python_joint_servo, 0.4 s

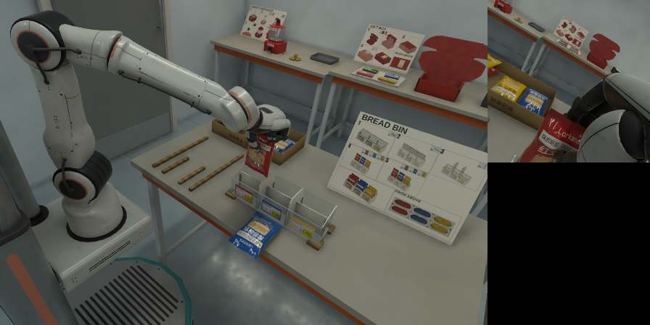R joints 55 -5 117 44 62 -100, 493 -290 209, 29 11 -95, 96 -5 29, 16, tips 21 46 177, 34 84 179, 9 83 178, -14 57 92, -30 56 83. Torso joints 387. Base. Camera -212 -718 723, 67 46 -59, 61 -79 7
arm.servo_j([0.965, -0.082, 2.035, 0.766, 1.086, -1.747])
arm.gripper.move(0.016)
arm.move_thumb(0.021, 0.046, 0.177)
arm.move_index(0.034, 0.084, 0.179)
arm.move_middle(0.009, 0.083, 0.178)
arm.move_ring(-0.014, 0.057, 0.092)
arm.move_little(-0.030, 0.056, 0.083)
torso.move(0.387)
base.move(0.000, 0.000, 0.000)

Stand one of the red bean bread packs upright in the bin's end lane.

arm.servo_j([0.968, -0.007, 2.137, 0.919, 0.997, -1.923])
arm.gripper.move(0.001)
arm.move_thumb(0.021, 0.051, 0.176)
arm.move_index(0.034, 0.082, 0.178)
arm.move_middle(0.008, 0.081, 0.177)
arm.move_ring(-0.014, 0.057, 0.091)
base.move(0.000, 0.000, -0.001)
